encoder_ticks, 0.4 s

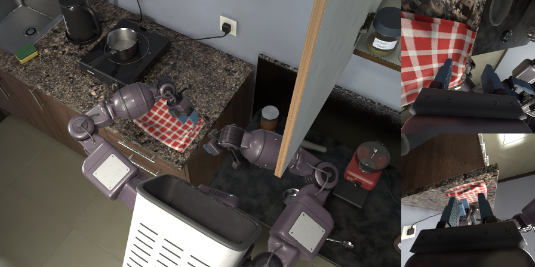R joints 140 36 -54 113 89 -83 30, 569 160 1041, 9 52 -85, -99 17 0, 40. L joints 104 113 -46 115 -43 74 31, 650 321 982, 0 -57 -82, 1 -82 57, 60. Torso joints 24. Camera -91 -282 2383, 43 32 -85, 54 -84 -5
3643,2454,1432,3335,3060,1099,2384,40,3231,3332,1522,3355,1556,2887,2405,60,24

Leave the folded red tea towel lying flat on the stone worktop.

3643,2455,1432,3335,3060,1098,2384,40,3221,3337,1538,3311,1480,2973,2392,42,24
